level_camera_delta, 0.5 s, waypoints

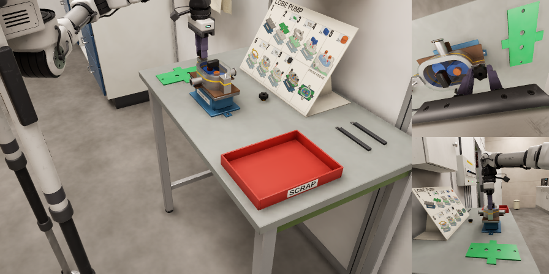R -28 483 1167, 0 100 0, -43 0 90, 30. Camera 633, -2 58 81, 100 3 0

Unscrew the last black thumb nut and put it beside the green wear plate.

R500499500500378500470
